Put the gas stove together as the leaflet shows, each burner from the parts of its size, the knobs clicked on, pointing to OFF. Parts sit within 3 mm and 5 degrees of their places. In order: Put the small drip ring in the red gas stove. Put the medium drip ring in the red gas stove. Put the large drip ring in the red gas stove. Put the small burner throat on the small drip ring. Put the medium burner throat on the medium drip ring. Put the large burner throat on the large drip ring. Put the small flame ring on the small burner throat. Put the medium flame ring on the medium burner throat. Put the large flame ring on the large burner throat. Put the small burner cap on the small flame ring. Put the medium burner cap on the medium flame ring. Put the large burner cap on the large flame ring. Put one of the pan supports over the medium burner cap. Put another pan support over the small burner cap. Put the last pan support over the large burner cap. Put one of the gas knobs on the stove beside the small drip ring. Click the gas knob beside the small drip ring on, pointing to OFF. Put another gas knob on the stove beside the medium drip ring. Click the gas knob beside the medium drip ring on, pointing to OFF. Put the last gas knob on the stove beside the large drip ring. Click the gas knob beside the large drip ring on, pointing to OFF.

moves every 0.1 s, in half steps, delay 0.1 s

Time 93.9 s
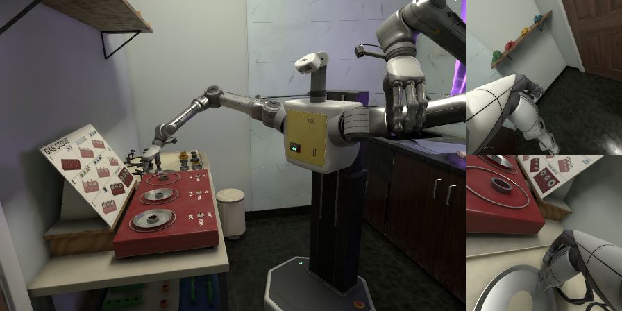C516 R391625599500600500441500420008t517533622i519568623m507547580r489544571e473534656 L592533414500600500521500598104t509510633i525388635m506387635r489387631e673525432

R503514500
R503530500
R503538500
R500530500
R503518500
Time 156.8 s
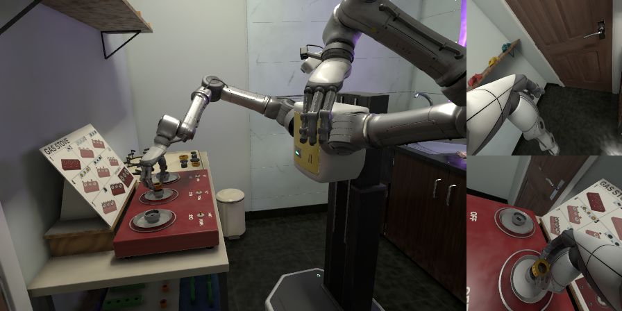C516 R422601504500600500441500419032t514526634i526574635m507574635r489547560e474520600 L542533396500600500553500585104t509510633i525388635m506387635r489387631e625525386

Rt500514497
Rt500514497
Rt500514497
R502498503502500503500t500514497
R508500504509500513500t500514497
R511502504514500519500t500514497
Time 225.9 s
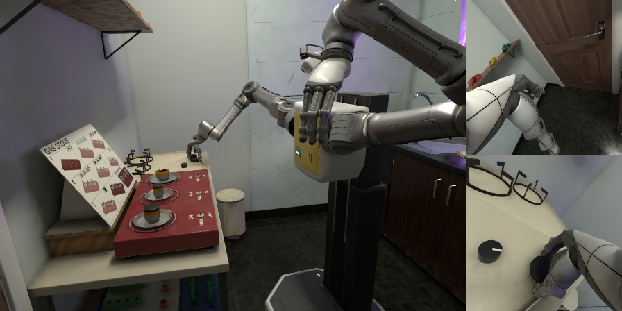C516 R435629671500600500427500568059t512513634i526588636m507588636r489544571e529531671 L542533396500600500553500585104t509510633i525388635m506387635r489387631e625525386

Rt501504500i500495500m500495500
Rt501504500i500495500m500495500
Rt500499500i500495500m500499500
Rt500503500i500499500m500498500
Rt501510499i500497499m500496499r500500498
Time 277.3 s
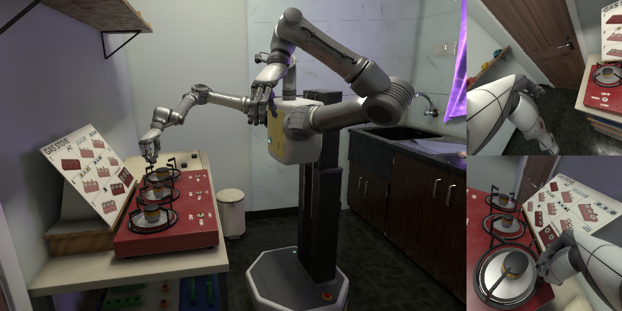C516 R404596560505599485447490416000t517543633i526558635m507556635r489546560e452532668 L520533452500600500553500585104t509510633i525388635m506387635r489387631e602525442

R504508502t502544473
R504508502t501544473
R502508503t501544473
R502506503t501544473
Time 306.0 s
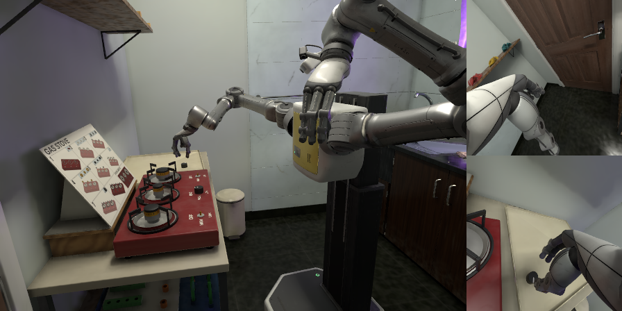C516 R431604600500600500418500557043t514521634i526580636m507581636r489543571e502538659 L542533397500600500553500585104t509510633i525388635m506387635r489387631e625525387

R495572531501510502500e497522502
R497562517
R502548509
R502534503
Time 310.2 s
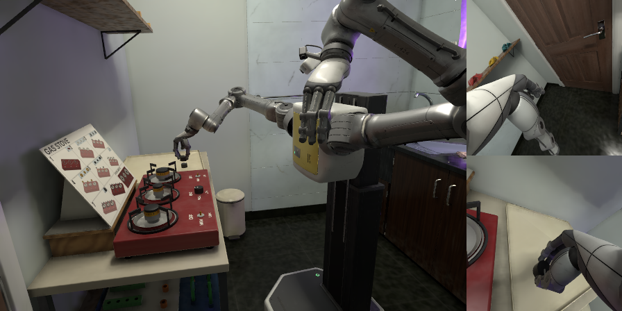C516 R431600599500600500409500542029t515526634i526570636m507573636r489545562e507535661 L542533397500600500553500585104t509510633i525388635m506387635r489387631e624525387

R518454440500448500500t500512497m500494498r500501499
R519464434500448500500t500512497r500501499
R521474430499448498500t500512497
R521480430497446500500t500512497e492492493
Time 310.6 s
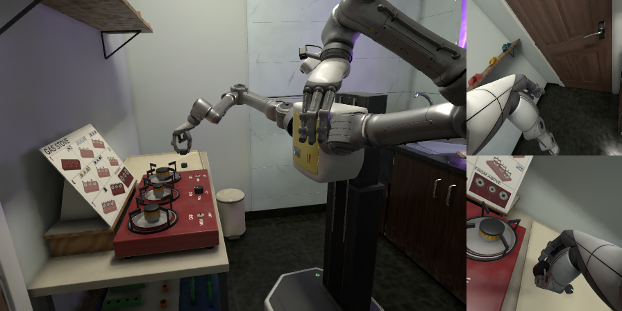C516 R435591586500600501400500506029t515526634i525570636m507573636r489546560e507533661 L542533397500600500553500585104t509510633i525388635m506387635r489387631e624525387

R521488427497446500500t500512497e486492488
R523494426498448501500t500512497
R523498426500448500500t500512498
R521500425500448500500t500512498
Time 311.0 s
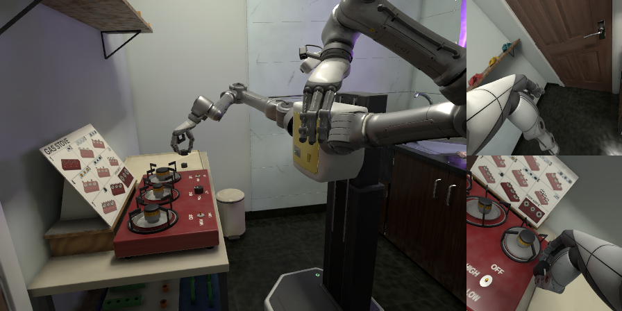C516 R439589571500600500405500468029t515526634i525570636m507573636r489546560e504532658 L542533397500600500553500585104t509510633i525388635m506387635r489387631e625525387

R520504426499448498500t500512498
R523506426497446500500t500512497
R521506427497446500500t500512497
R521506427497448500500t500512497e463500463
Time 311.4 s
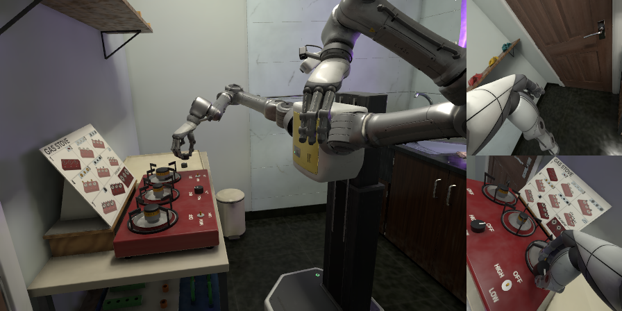C516 R443590554500600500427500432029t515526634i525570636m507573636r489546560e497533653 L542533397500600500553500585104t509510633i525388635m506387635r489387631e625525387

R523506426499448498500t500512497
R523506426500448500500t500512497
R521508427500448500500t499512497
R521508427498448501500t499512497
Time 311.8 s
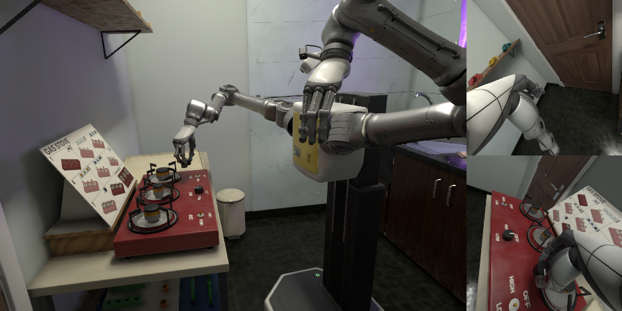C516 R447592538500600501457501410029t515526634i525570636m507573636r489546560e489533644 L542533397500600500553500585104t509510633i525388635m506387635r489387631e625525387

R523506426497446500500t499512497
R523506426499446498500t499512497
R521506427500448500500t499512498
R521506427500448500500t499512498e456514423
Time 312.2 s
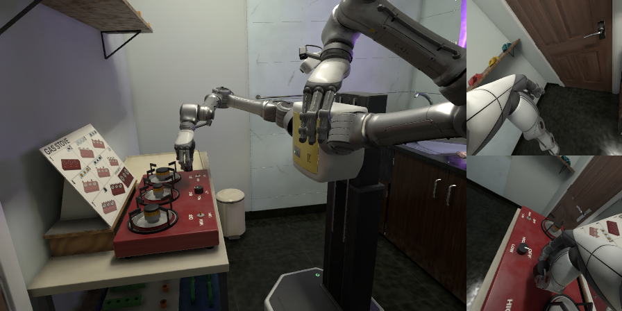C516 R451593525500600500489500401029t515526634i525570636m507573636r489546560e479536631 L542533397500600500553500585104t509510633i525388635m506387635r489387631e625525387

R522506429500448500500t499512497e458518419
R521506427498448501500t499512497e460524415
R521506427498448501500t499512497e463532413
R521506427497446500500t499512497e466530403
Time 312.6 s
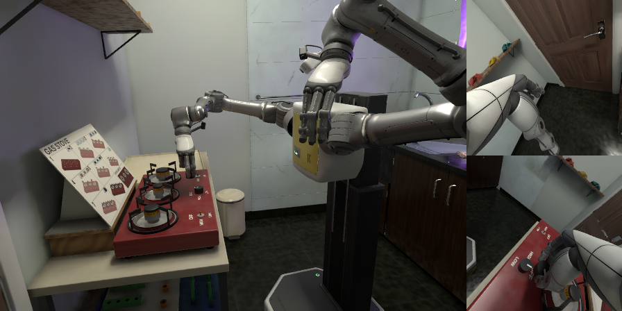C516 R455595509500600500526500403029t515526634i525570636m507573636r489546560e471540614 L542533397500600500553500585104t509510633i525388635m506387635r489387631e625525387

R522508429500446500500t499512497
R522508429500448500500t499512497
R521508427500448500500t499512497
R521506427498448501500t498512497
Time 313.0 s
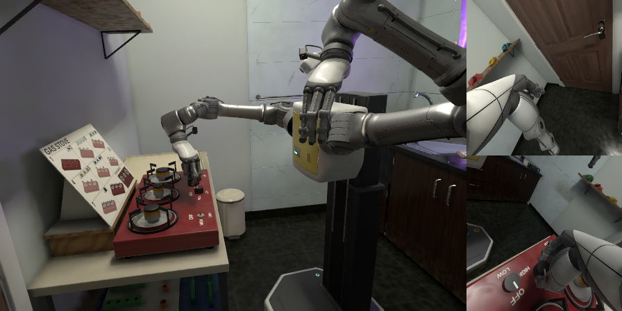C516 R459597494500600500560500420029t515526634i525570636m507573636r489546560e467546593 L542533397500600500553500585104t509510633i525388635m506387635r489387631e625525387

R521508427498448501500t498512497
R523510426501450502500t498512497e507514371
R523512423501454502500t498512497e516510369
R523512423500464503500t498512497e522508382
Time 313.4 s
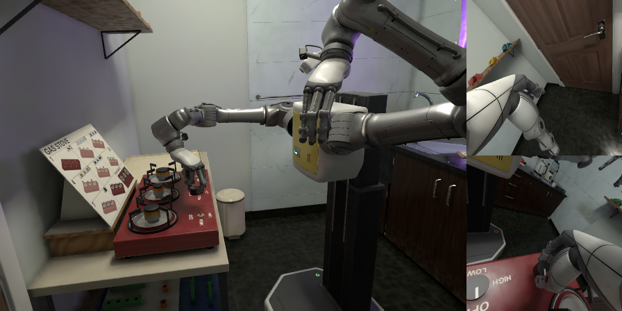C516 R464600476500600500587500450029t515526634i525570636m507573636r489546560e468550568 L542533397500600500553500585104t509510633i525388635m506387635r489387631e625525387

R522512432498476501500t498512498e524512401
R518514447500486500500t498512498e524512421
R511516464t498512497e517506443
R507516480498498501500t498512497e510508466
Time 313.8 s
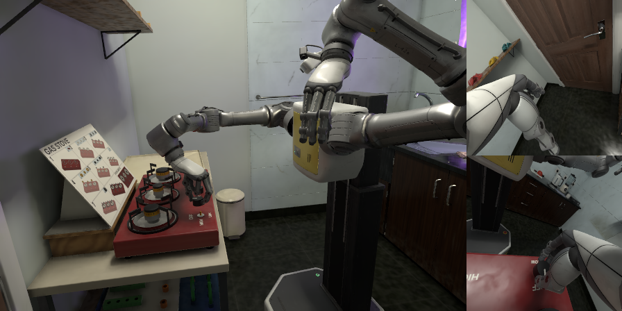C516 R467602465501600500592500461029t515526634i525570636m507573636r489546560e472551552 L542533397500600500553500585104t509510633i525388635m506387635r489387631e624525387

R504508492t498512497
R503504500t498512497
Rt498512497
Rt498512497
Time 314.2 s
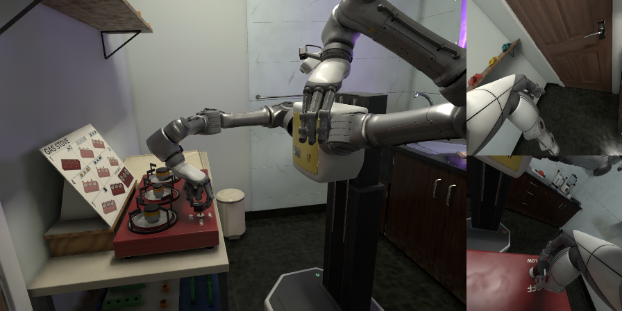C516 R467605463500600500592500461029t515526634i525570636m507573636r489546560e472552551 L542533397500600500553500585104t509510633i525388635m506387635r489387631e624525387

Rt498512497
Rt498512497
Rt497512497
Rt497512497i500494498
R502496506t497512497
Rt497512497
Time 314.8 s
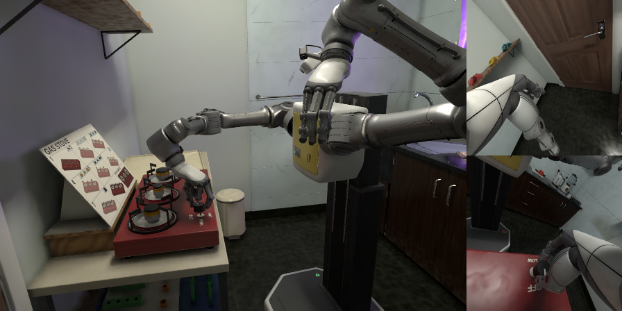C516 R467605463500600500592500461029t515526634i526570636m507572636r489546560e472552551 L542533397500600500553500585104t509510633i525388635m506387635r489387631e624525387

Rt497512497
Rt497512498
Rt497512498i499495499
R502500503499500498500t497512498
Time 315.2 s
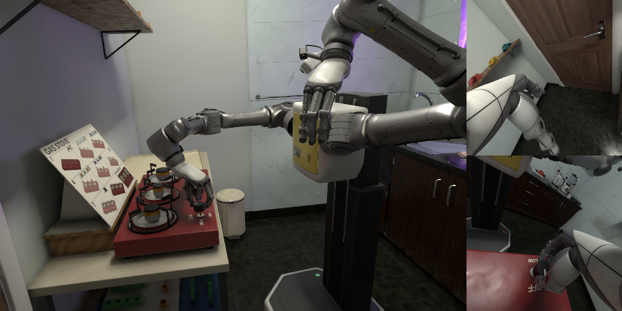C516 R467604463500600500592500461029t515526634i526570635m507572635r489546560e472552551 L542533397500600500553500585104t509510633i525388635m506387635r489387631e624525387

R498504507495500486500t497513497
R494506512489502476500t497512497
R494510512489502471500t497512497
R496510508491502477500t497512497
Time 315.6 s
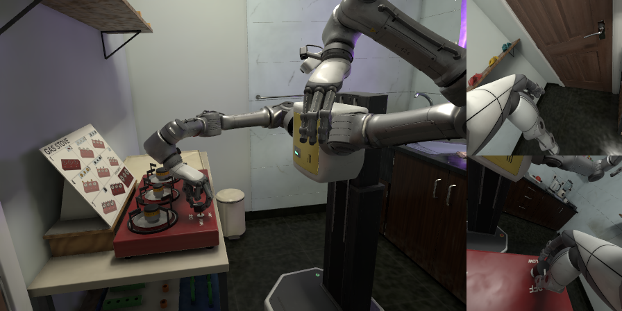C516 R467606464514599494591485461029t515526634i526570636m507572635r489546560e472558552 L542533397500600500553500585104t509510633i525388635m506387635r489387631e624525387

R502508503t497512497
R507502500t497512497
R510504500504500509500t497512497
R510506500509500518500t497512497
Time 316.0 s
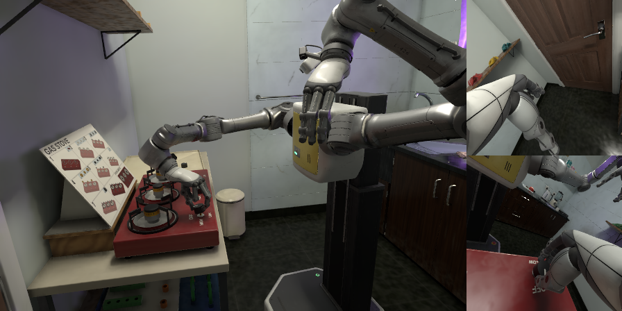C516 R467607464519598492590480461029t515526634i526570635m507572635r489546560e472560552 L542533397500600500553500585104t509510633i525388635m506387635r489387631e625525387

R507504500509500523500t497512497
R507504500508500521500t497512497
R506506501506500518500t497512497
R504506502504500512500t497512497
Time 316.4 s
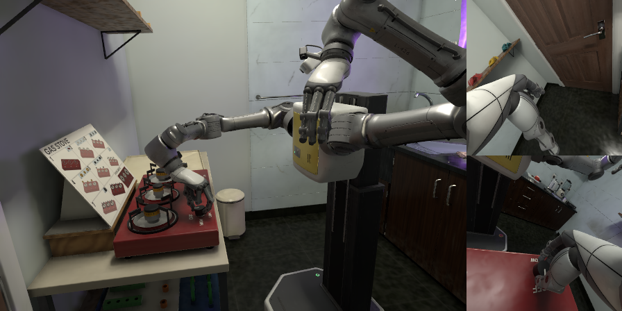C516 R468609464503600499592497460029t515526634i526570636m507572635r489546560e472556552 L542533397500600500553500585104t509510633i525388635m506387635r489387631e624525387

R502504503t497512497e502492496
Rt497512497 Le500498500
Rt497512497
Rt497512497
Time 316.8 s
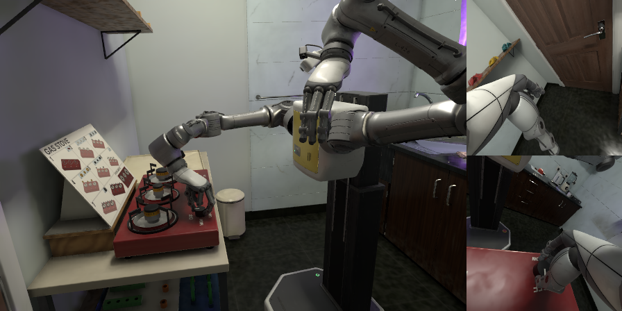C516 R468610464500600500592500460028t515526634i526570636m507573635r489546560e472556552 L542533397500600500553500585104t509510633i525388635m506387635r489387631e625525387

R501498502t497509498i499496499m500496499
Rt499503500i500498500m500499500
R501500502t500499500i500501500m500501500
R501502502
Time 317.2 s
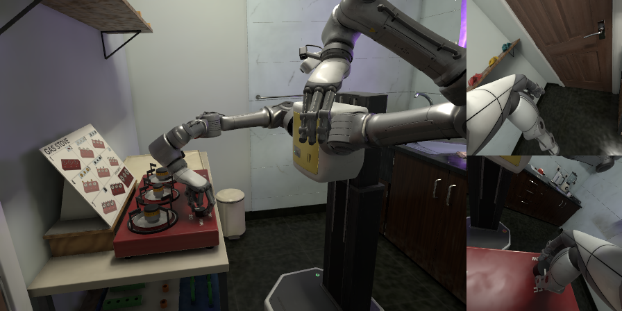C516 R468610464500600500592500460031t514525634i527571636m507574636r489546560e472556552 L542533397500600500553500585104t509510633i525388635m506387635r489387631e625525387

R502500503t500499500i500501500
R502486503t500499500i500501500m500501500
R502472503t500497500i500503500m500503500e501478494
R502468503t499494500i500507500m500507500r500499503e501480494
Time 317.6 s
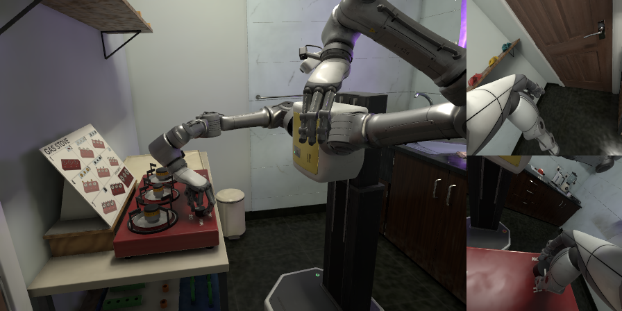C516 R468607464500600500592500460035t514523634i527573636m507576636r489546560e472554552 L542533397500600500553500585104t509510633i525388635m506387635r489387631e624525387

R502472503t499495500i499508500m500505500r500498506e500484493
R501484502t500498500r500498508
R501490502t500501500r500498507
Rr500499505
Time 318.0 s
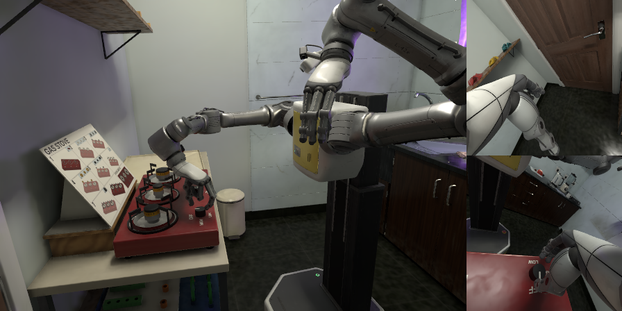C516 R468604464500600500592500460044t514520634i526580636m507580636r489544568e472552552 L542533397500600500553500585104t509510633i525388635m506387635r489387631e625524387

Rr500500503
Rt500501500
Rr500500501
R501500504
R500510503
